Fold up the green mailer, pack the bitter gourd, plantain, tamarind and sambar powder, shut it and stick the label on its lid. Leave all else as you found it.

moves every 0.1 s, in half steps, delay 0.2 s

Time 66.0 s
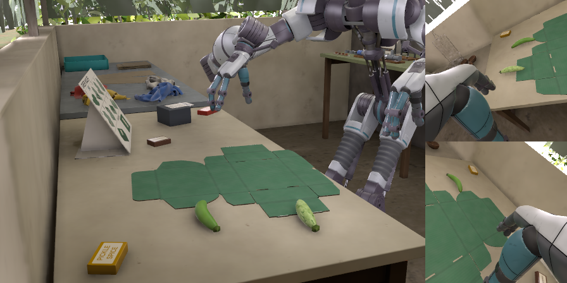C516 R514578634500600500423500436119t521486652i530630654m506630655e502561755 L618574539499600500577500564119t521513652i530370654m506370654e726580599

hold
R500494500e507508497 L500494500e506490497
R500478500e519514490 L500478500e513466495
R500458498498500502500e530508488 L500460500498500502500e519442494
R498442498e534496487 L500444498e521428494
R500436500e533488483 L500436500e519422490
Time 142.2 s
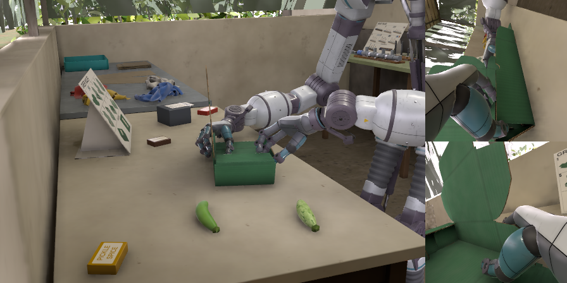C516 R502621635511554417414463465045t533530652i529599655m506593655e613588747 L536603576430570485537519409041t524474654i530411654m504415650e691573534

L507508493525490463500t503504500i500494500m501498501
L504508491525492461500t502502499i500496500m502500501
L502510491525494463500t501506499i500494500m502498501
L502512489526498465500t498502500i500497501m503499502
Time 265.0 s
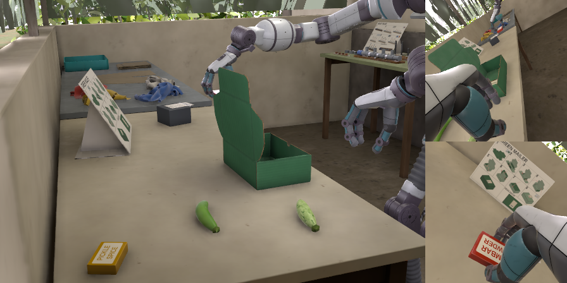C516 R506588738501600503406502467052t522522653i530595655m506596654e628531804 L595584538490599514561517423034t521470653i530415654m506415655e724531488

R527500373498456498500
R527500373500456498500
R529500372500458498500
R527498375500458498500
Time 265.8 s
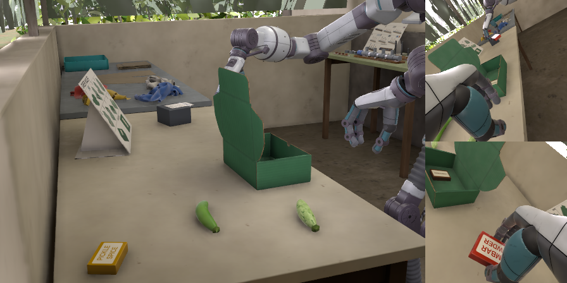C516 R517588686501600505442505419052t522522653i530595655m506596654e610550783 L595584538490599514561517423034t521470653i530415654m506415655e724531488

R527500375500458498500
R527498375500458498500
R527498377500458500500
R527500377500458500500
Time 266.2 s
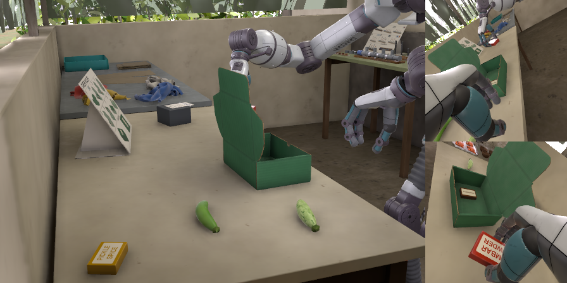C516 R523589660501600506469506405052t522522653i530595655m506596654e598557766 L595584538490599514561517423034t521470653i530415654m506415655e724531488

R527504377502458498500
R527510377502458498500
R528518379500458500500
R526528381500458500500
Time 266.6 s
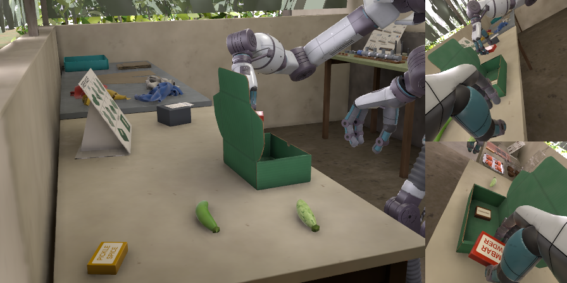C516 R528589635500600506499506400052t522522653i530595655m506596654e587561745 L595584538490599514561517423034t521470653i530415654m506415655e724531488

R526530389500462500500
R517520428500476500500
hold
hold
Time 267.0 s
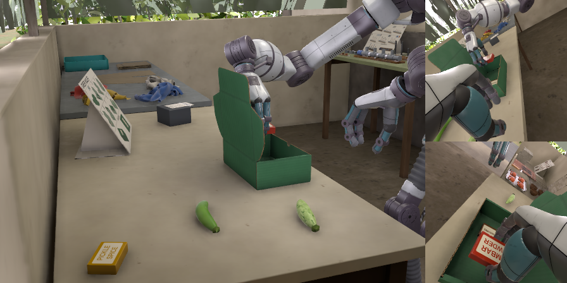C516 R534594610498600507528507404052t522523653i530595655m506596654e580563722 L595585538490599514561517423034t521470653i530415654m506415655e724531488

R501500506
hold
hold
hold
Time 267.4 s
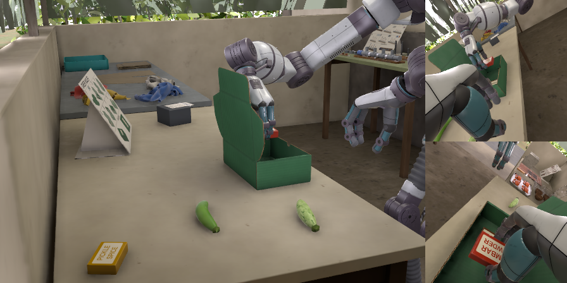C516 R535595607498600507532507406052t522523653i530595655m506596654e580563719 L595584538490599514561517423034t521470653i530415654m506415655e724531488

R500498498
hold
hold
hold
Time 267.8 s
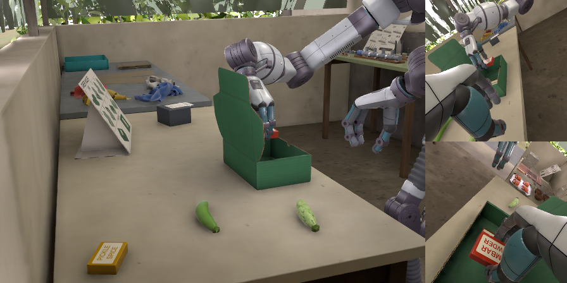C516 R535595607498600507532507405052t522523653i530595655m506596654e580563719 L595585538490599514561517423034t521470653i530415654m506415655e724531488

hold
R500538500
R498578502
R500602502
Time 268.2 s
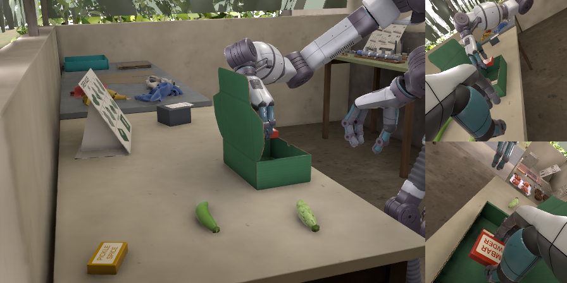C516 R534595607498600507532507405052t522523653i530595655m506596654e580563719 L595584538490599514561517423034t521470653i530415654m506415655e724531488

R496592501
R498566500
R500542502
R500526500
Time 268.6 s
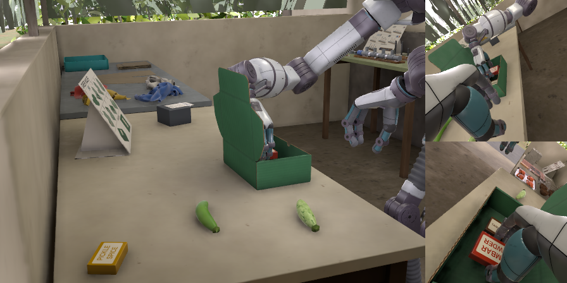C516 R534614607498600507532507405052t522523653i530595655m506596654e584569718 L595584538490599514561517423034t521470653i530415654m506415655e724531488

R502524500
R502520500
hold
hold
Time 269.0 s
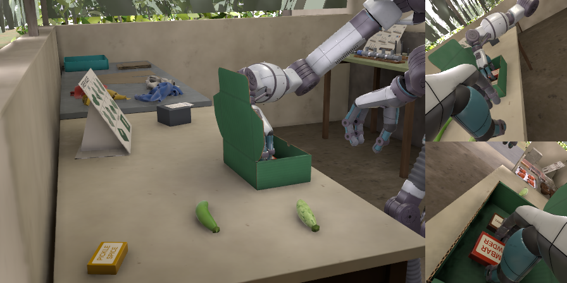C516 R534618607498600505532505405052t522522653i529595655m506595654e586571718 L596584538490599514561517423034t521470653i530415654m506415655e724531488

hold
Rt500513499i500492499
Rt500504500i500497500m500499500
Rt500500499i500501500m500501500
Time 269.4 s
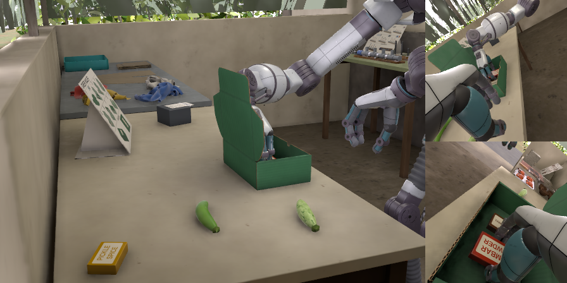C516 R534619607498600503532504405052t522522653i529594655m506595654e586571719 L596585538490599514561517423034t521470653i530415654m506415655e724531488

Rt500500499
R500516500508498500500i500502500m500502501
Rt500501500m500503501
Rt500499500i500503500m500506501
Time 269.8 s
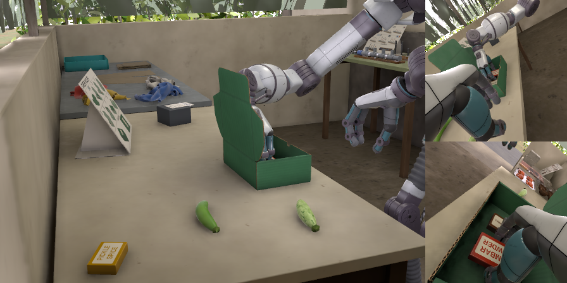C516 R534619607498600503532504405055t522519653i530595655m506594653e586571719 L596584538490599514561517423034t521470653i530415654m506415655e724531488

Rt500494501i500506500m500510501
Rt500494501m500512501
Rm500513502
Rt500499500m500513502
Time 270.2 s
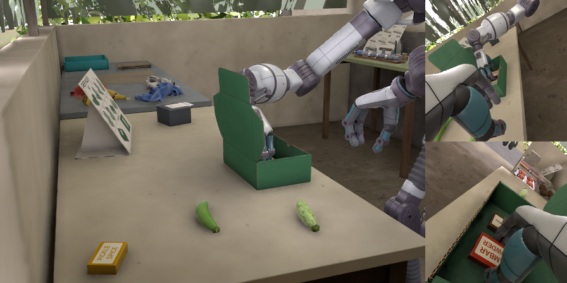C516 R534619607497600503532504405062t522516653i530600655m506596653e586571719 L596584538490599514561517423034t521470653i530415654m506415655e724531488

Rm500512502
hold
hold
hold
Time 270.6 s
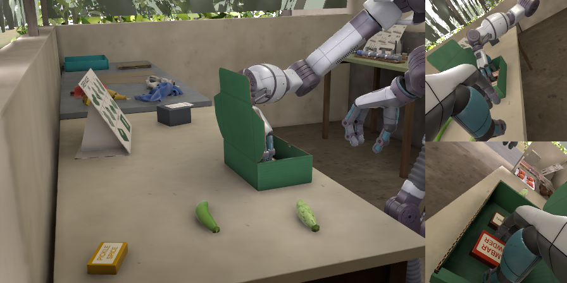C516 R534619607497600504532504405070t522513653i530602655m506605654e586571719 L596584538490599514561517423034t521470653i530415654m506415655e724531488

hold
Rm501503501
Rm501502501
Rm501501501
Rm501500500
Rm500499500
R504502497 L493502495500496500500t500502500i500498500m500498500
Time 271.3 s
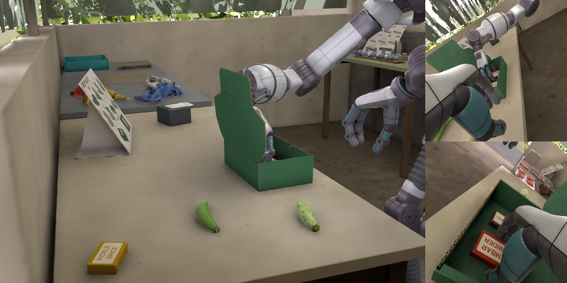C516 R534619607497600504532504405070t522513653i530602655m506607655e586571719 L596584538490599514561517423034t521470653i530415654m506415655e724531488

R504460499 L463508477497476496500t500506500i500494500m500494500
R502416500m500499500 L429516457495454493500t500509500i500491500m500491500
R502392508 L408518446493442493500t500511500i500489500m500489500
R505406526500502498500m500497499 L404522443492440491500t500509500i500491500m500491500
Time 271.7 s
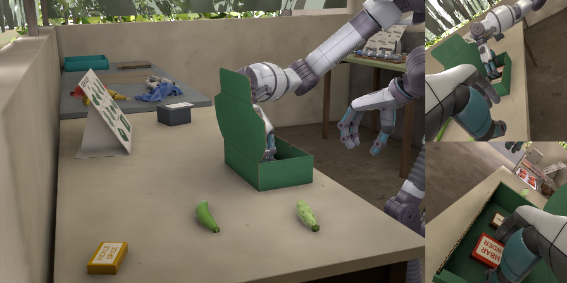C516 R535614607497600506532506406070t522513653i530602655m506606655e585571718 L591586535490599512570515430041t521473653i530411654m506411655e723532488

R510430553498508498500m500497500 L404522443492438491500t500506500i500494500
R513450579493512497500 L404520445492438491500
R518472603489514496500 L408524446492438491500
R520486616487516496500 L415530449495442493500
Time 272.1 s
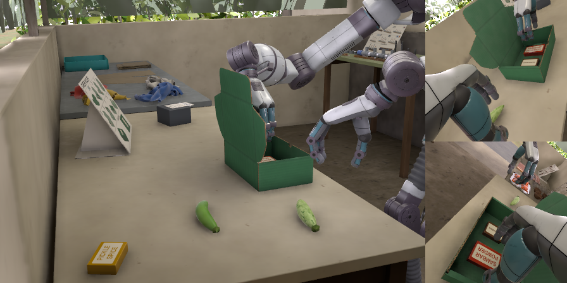C516 R536596614497600505529506404068t522513653i530602655m506603655e582565724 L571590523495600504593507465061t521483653i530401654m506401655e711540490

R521492622487516496500e560494631 L431550458495454495500
R521492622489516496500 L451566469495470497500
R521490620489516496500 L475552484496486499500
R521490620489516496500 L491522494
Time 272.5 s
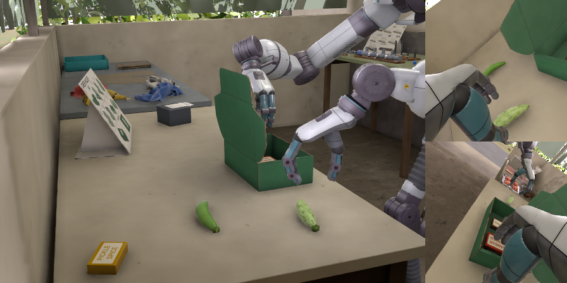C516 R540592637499600496518497402068t522513653i530602655m506602655e592565749 L555598513500600502600500500062t521483653i530401654m506400655e696550496

R521490620489516498500
R521492622489516498500
R521492618489516496500
R517492611489514496500
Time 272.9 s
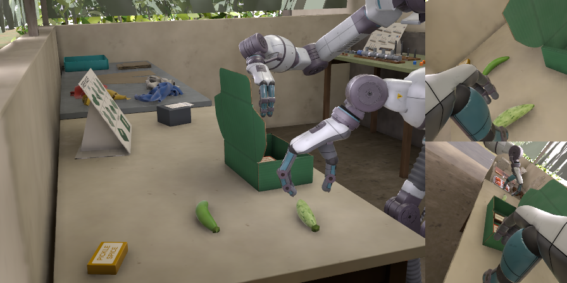C516 R545590661499599489507489401068t522513653i530602655m506602655e608559774 L553602512500600500600500504062t521483653i530401654m506400655e693553498

R512496573493508497500
R506500529
hold
hold
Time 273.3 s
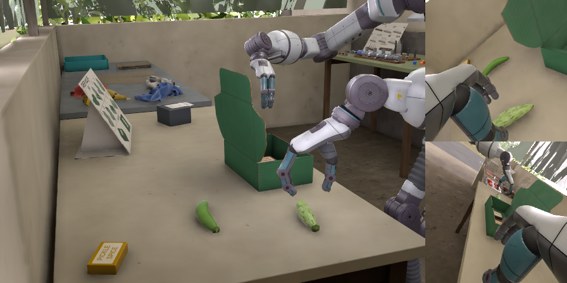C516 R548588679499598482498482402068t522513653i530602655m506602655e623548793 L553602512499600500600501504062t521483653i530401654m506400655e693553498

hold
hold
R501500504 L502498502
R501500504
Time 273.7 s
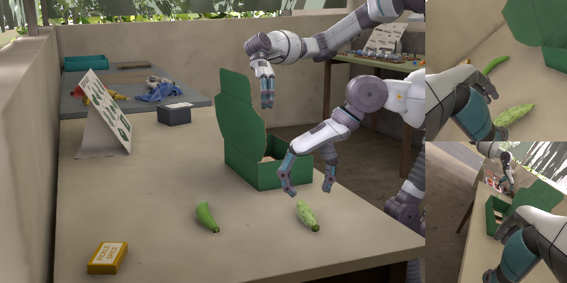C516 R548588679500598483498483402068t522513653i530602655m506602655e623548793 L553602511500600500600500504062t521483653i530400654m506400655e693553498

hold
R500500500 L500500500
hold
hold
L493532503500504500500
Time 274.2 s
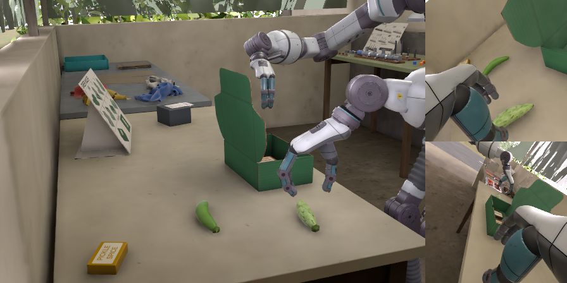C516 R548588680500598483498483402068t522513653i530602655m506602655e623548793 L553602512500600500600500504062t521483653i530401654m506400655e693553498

L487564505500510500500
L489576504
L494558499t500497500i500502500m500502500
L500542500t500496500i500501500m500501499
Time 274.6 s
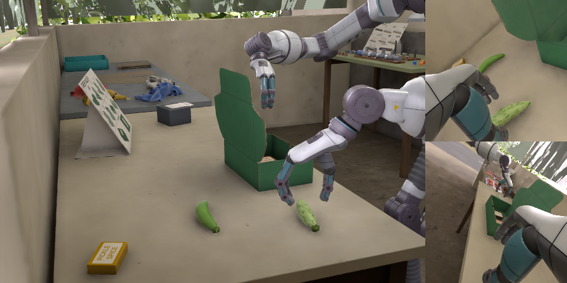C516 R548588680500598483498483402068t522513653i530602655m506602655e623548793 L552610512500600500600500499062t521483653i530400654m506400655e692556500

L502528502t500492500i500503500m500502499
L502512500t500500501i500500501
L500506500t500498500i500503500m500502500
Lt500503500i500501500m500501501
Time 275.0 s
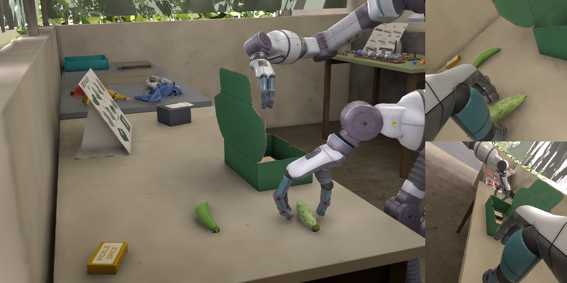C516 R548588680500598483498483402068t522513653i530602655m506602655e623548793 L551618512500600500600500499055t521478653i530402654m506402654e691559502

Lt500499500i500502500
Lt500496500i500504500m500503500
Li500505500m500505500
Lt500496500i500506500m500505500
Lt500496500i500505500m500505500
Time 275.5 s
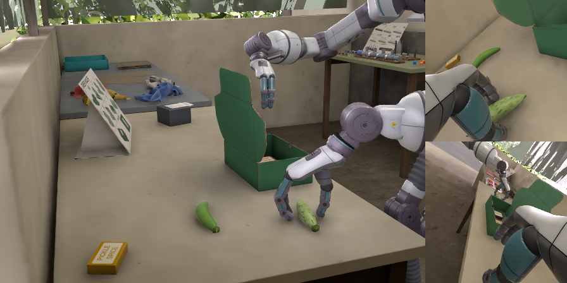C516 R548588680500598483498483402068t522513653i530602655m506602655e623548793 L551618512500600500600500499054t521478653i530405655m506404655e691559502

Li500505500m500505500
Lt500496500i500506500m500505500
Lt500496500i500506500m500505500
Lt500496500i500506500m500505500
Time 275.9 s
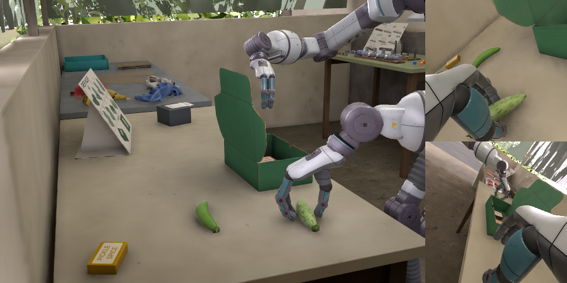C516 R548588680500598483498483402068t522513653i530602655m506602655e623548793 L551618512500600500600500499042t522473653i530411655m506410654e691559502

Lt500496500i500506500m500505500
Lt500495500i500506500m500505500
Lt499500500i500501500m500505500
Lm500505500
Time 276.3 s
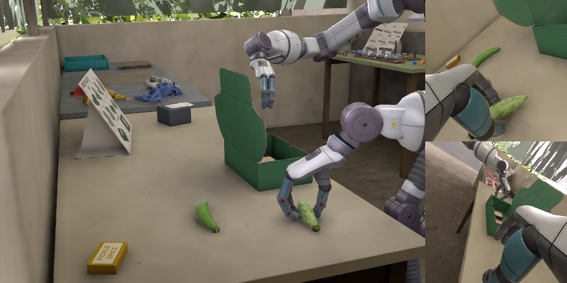C516 R548588680500598483498483402068t522513653i530602655m506602655e623548793 L551618512500600500600500499031t522469653i530418655m506416655e691559502

Lm500505500
Lt501493499i500505499m500500499
Lt501485497i500509498m500501499
Lt502479495i500513497m500503498
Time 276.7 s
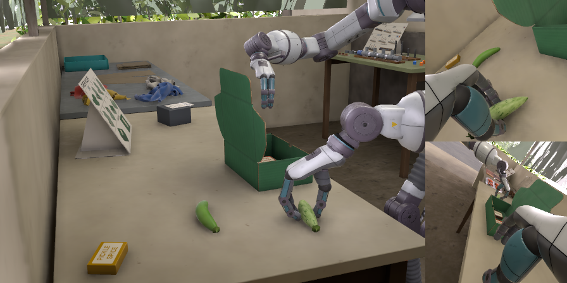C516 R548588680500598483498483402068t522513653i530602655m506602655e623548793 L551618512500600500600500499029t521470654i530419655m506421655e691559502

Li500513496m500505498
Li500514496m500506498
hold
hold
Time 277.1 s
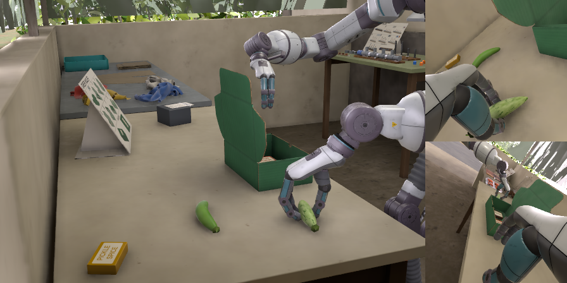C516 R548588680500598483498483402068t522513653i530602655m506602655e623548793 L551618512500600500600500499025t521466653i530421655m506420654e691559502

Li499513496
hold
hold
hold
hold
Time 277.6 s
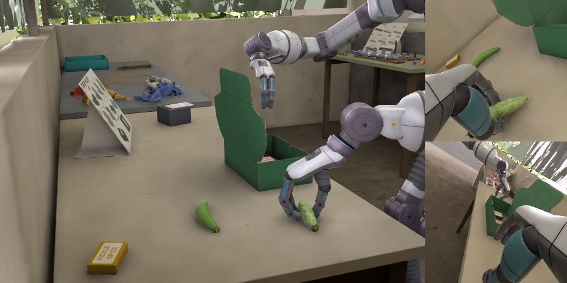C516 R548588680500598483498483402068t522513653i530602655m506602655e623548793 L551618512500600500600500499025t521467653i530421655m506421654e691559502

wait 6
L500500498
hold
hold
hold
L500468500
L500436502
L500420512
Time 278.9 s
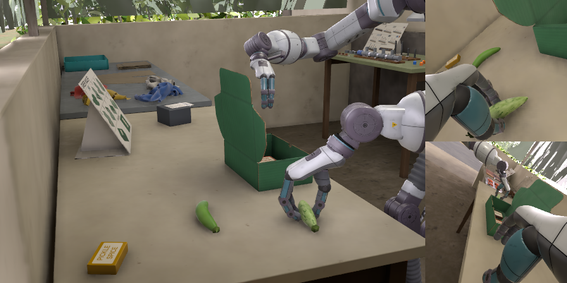C516 R548588680500598483498483402068t522513653i530602655m506602655e623548793 L551618512500600500600500499025t521467653i530421655m506421654e691559502

L502430530e495478487
L498438553500496502500e495490493
L498444574499490506500e496504503
L500456598500486508500e492520514
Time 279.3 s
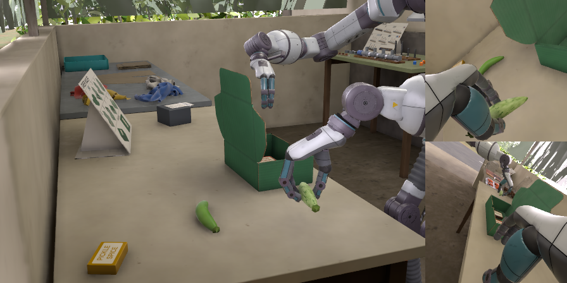C516 R548588680500598483498483402068t522513653i530602655m506602655e623548793 L552605515499600500600501499025t521467653i530421655m506421654e691555499

L500458608500486508500
L499462614499488506500
L497464613499488506500
L489470612500486508500
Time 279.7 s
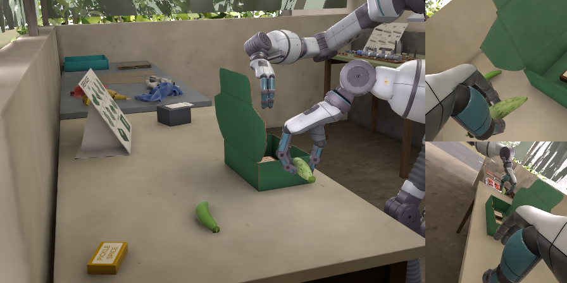C516 R548588680500598483498483402068t522513653i530602655m506602655e623548793 L551595533494600499600506508025t521467653i530421655m506421654e690558501

L481482612500486508500
L468492612499486506500
L460500611497488507500e428546571
L458508612498488509500e427544575
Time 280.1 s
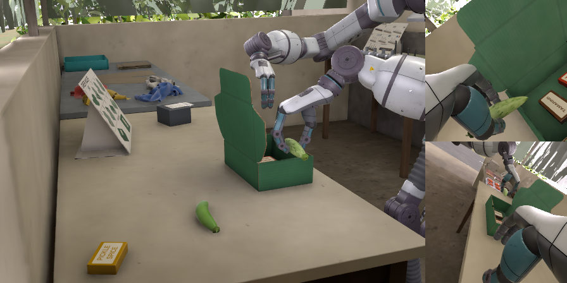C516 R548588680500599483498483402068t522513653i530602655m506602655e623548793 L549589556489599498598512518025t521467653i530421655m506421654e681567510

L458512612498488509500e430542581
L458516612497486507500e431542588
L459510604495488507500e435534588
L474510568497492505500e460522557
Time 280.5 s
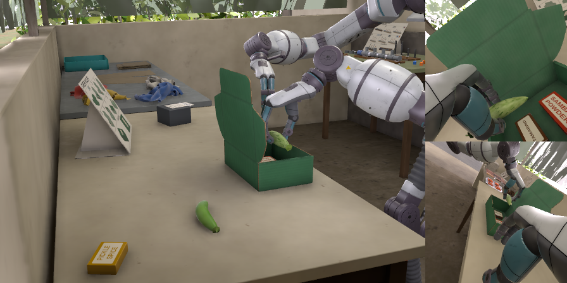C516 R548589680500599483498483401068t522513653i530602655m506602655e623548793 L541590579484599496595517526025t521467653i530421655m506421654e667577526

hold
hold
hold
hold
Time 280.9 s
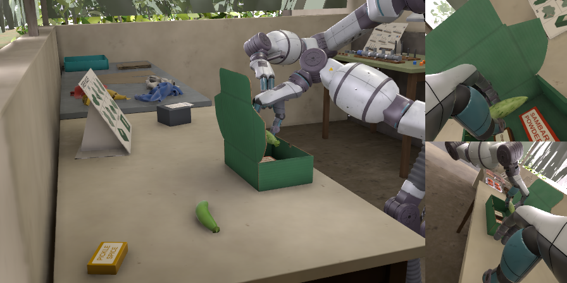C516 R548588680500598483498483402068t522513653i530602655m506602655e623548793 L535592593481598493592521532025t521467653i530421655m506421654e658582538

hold
L498500502
L498502502
hold
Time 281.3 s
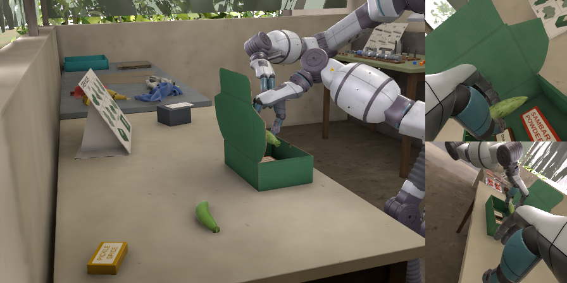C516 R548588680500598483498483402068t522513653i530602655m506602655e623548793 L535591593481598493592521532025t521467653i530421655m506421654e658582538

hold
hold
hold
L496526499498500502500
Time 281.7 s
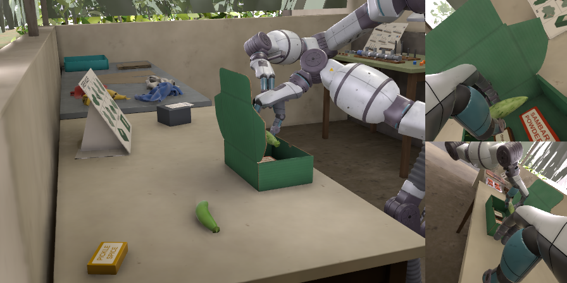C516 R548588680500598483498483402068t522513653i530602655m506602655e623548793 L535592593481598493593521532025t521467653i530421655m506421654e658582538

L493554497499500504500
L491572496499500504500
L491566496499500506500e523514504
L493552497
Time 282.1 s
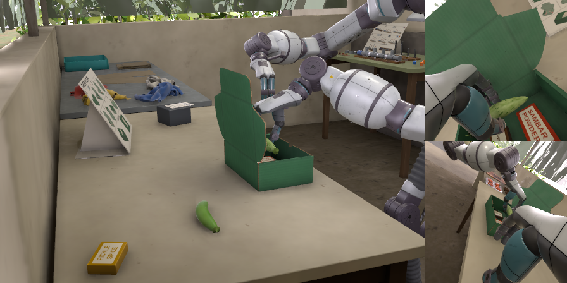C516 R548588680500598483498483402068t522513653i530602655m506602655e623548793 L534599593479598493592522532025t521467653i530421655m506421654e660583539

L498536498t503482496i499514496
L500526500
L502526502
L502516500
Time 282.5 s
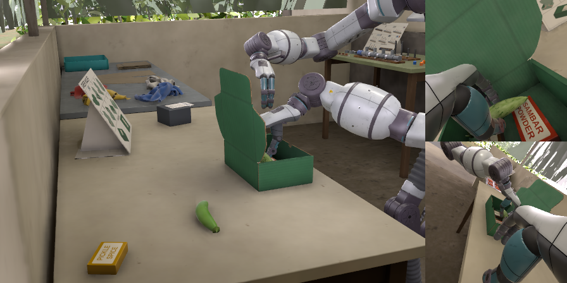C516 R548588680500598483498483402068t522513653i530602655m506602655e623548793 L533609592477597492592524532025t521467653i529421655m506421654e663586540

hold
hold
hold
hold
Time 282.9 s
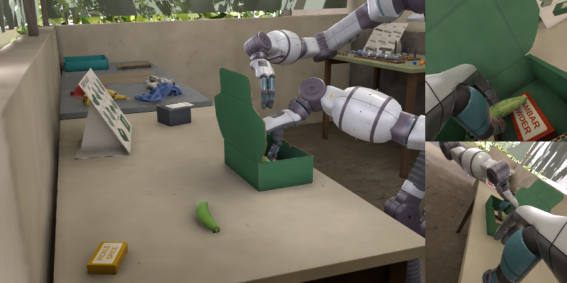C516 R548588680500598483498483402068t522513653i530602655m506602655e623548793 L533612592477597492592524532025t521467653i529421655m506422654e665587540

hold
hold
L500498498
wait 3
Lt501491498i500507498m500502499
Lt500499500i500501500m500501500
Lt500501500i500499500m500499500
hold
Lt500500499i500499500m500499500
Li500499500m500498500
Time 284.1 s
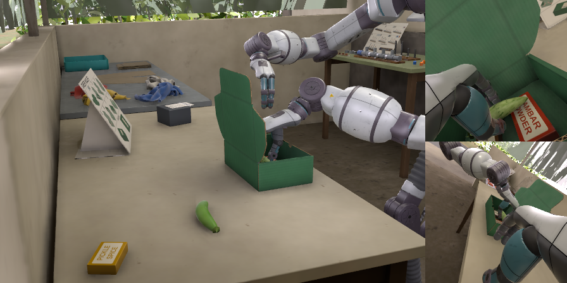C516 R548588680500598483498483402068t522513653i530602655m506602655e623548793 L533611592477597492592524532028t521469654i529420655m505421654e665587540

Lt500504500i500495500m500494500
Lt500507500i500490499m500492500
Lt500506500
Lt500501500i500496500
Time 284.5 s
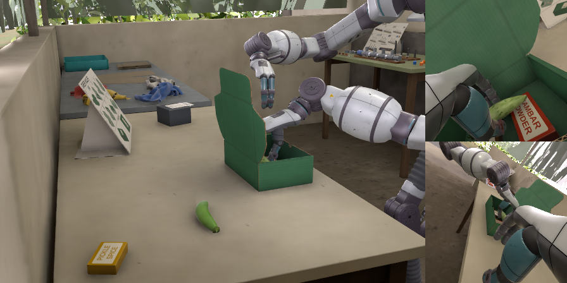C516 R548588680500598483498483402068t522513653i530602655m506602655e623548793 L533611592477597492592524532032t521470653i529418655m505418654e665587540

hold
hold
Lt500498500
hold
hold
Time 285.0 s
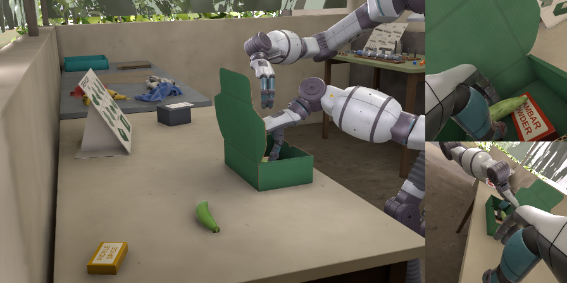C516 R548588680500598483498483402068t522513653i530602655m506602655e623548793 L533611592477597492592524532041t521473653i529411655m505412655e665587540

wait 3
L508452498t500503500i501498500m500497500
L515408495t500507500i501494500m500493500e484476479
L524396475500502498500t500510500i500491500m500490500
L535426450501504494500t500511500i500489500m500489500
L546456420502506491500
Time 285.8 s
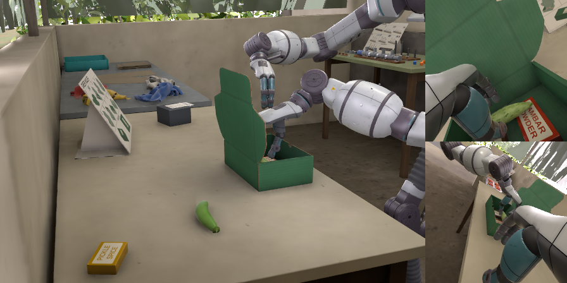C516 R548588680500598483498483402068t522513653i530602655m506602655e623548793 L534602592476597492592525532046t521475653i530409655m505409655e663585538

L552476398502506491500e560460417
L558488387502508489500e575452410
L559490385504508489500e579448414
L559490383504508489500e584444419
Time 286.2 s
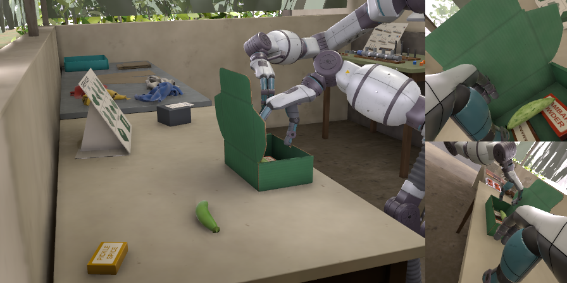C516 R548588680500598482498482402068t522513653i530602655m506602655e623548793 L543592577481598493594520529066t521485653i530398655m505398655e670578525

L559492385504506489500e585438423
L556490386502506489500
L550494389504506489500
L525496397504506491500
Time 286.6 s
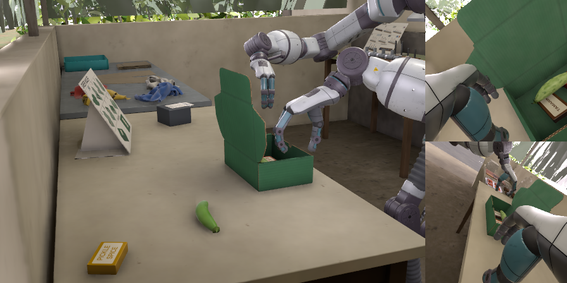C516 R548588680500598482498482402068t522513653i530602655m506602655e623548793 L555590554487599496596513524067t521486653i530398655m505398655e687566508

L493496410503506493500
L448500431501504494500
L411504448501502496500
L387506461502502498500
